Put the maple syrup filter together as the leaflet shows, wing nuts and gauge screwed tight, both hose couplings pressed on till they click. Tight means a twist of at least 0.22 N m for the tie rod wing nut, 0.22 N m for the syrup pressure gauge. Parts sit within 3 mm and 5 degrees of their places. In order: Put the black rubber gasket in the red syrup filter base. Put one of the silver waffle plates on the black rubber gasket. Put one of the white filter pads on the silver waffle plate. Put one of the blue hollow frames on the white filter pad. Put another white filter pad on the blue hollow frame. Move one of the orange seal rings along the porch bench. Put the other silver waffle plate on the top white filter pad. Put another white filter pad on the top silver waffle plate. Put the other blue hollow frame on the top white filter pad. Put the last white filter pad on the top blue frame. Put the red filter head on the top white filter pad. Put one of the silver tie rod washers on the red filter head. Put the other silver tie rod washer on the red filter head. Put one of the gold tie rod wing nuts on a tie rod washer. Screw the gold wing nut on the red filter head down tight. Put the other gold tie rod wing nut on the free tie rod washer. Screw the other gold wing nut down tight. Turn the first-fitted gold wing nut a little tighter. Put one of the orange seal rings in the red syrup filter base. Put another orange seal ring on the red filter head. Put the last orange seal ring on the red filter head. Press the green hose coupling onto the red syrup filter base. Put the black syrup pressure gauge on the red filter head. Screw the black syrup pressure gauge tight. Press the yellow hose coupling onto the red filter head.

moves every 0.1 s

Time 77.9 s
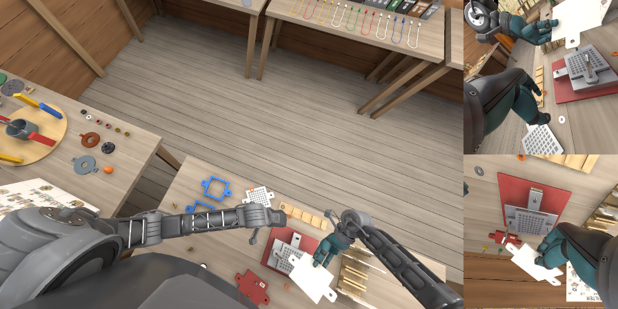C571 R579682204435505425525596484000t516540625i521554626m504553625r487551621e618594179 L544697241501600500400501507029t515484624i515423625m506456574r490459566e430648236

R472515514509477520500
R477512511508482517500
R484509508506487512500t499514495i499491496m500494497
R491505505503493507500
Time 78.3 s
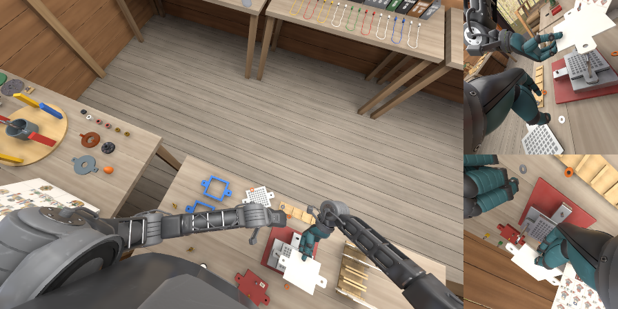C571 R570688209459500409502600499000t516539625i521554625m504553625r487551621e615602189 L544697241501600500400501507029t515484624i515423625m506456574r490459566e430648236

R495502502502497503500
hold
R500500500500500500500
hold
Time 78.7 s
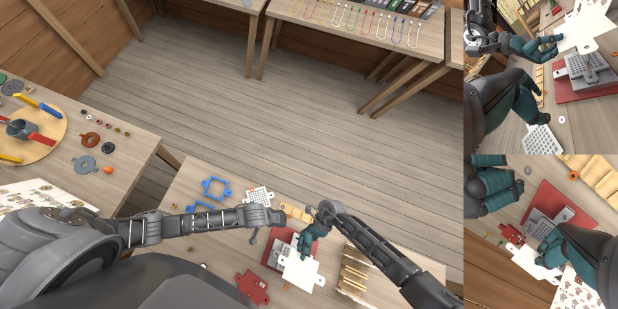C571 R569688209460500408500600500000t515539625i521554625m504553625r487551621e614603190 L544697241501600500400501507029t515484624i515423625m506456574r490459566e430648236

hold
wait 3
R501500500
L501500500
hold
